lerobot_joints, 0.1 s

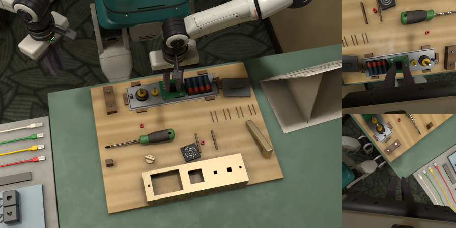R joints 136 75 -123 136 -74 91 13, 298 -293 958, 0 0 -100, 71 -70 0, 14. L joints 104 15 -111 112 -84 69 94, 350 22 846, 0 0 -100, 1 -100 0, 21. Torso joints 320. Base. Camera 957 -140 1904, -43 12 -89, 21 98 3
{"right_j1.pos": 136.1, "right_j2.pos": 75.2, "right_j3.pos": -122.5, "right_j4.pos": 136.3, "right_j5.pos": -73.6, "right_j6.pos": 91.1, "right_j7.pos": 12.7, "right_grip.pos": 11, "left_j1.pos": 103.9, "left_j2.pos": 15.0, "left_j3.pos": -111.3, "left_j4.pos": 112.3, "left_j5.pos": -83.7, "left_j6.pos": 68.9, "left_j7.pos": 93.9, "left_grip.pos": 16, "t1.pos": 320.4, "forward.pos": 0.0, "left.pos": 0.0, "turn_left.pos": 0.0}

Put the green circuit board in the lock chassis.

{"right_j1.pos": 136.1, "right_j2.pos": 75.2, "right_j3.pos": -122.5, "right_j4.pos": 136.3, "right_j5.pos": -73.5, "right_j6.pos": 91.1, "right_j7.pos": 12.7, "right_grip.pos": 11, "left_j1.pos": 103.9, "left_j2.pos": 15.0, "left_j3.pos": -111.3, "left_j4.pos": 112.3, "left_j5.pos": -83.7, "left_j6.pos": 68.9, "left_j7.pos": 93.9, "left_grip.pos": 23, "t1.pos": 320.4, "forward.pos": 0.0, "left.pos": 0.0, "turn_left.pos": 0.0}
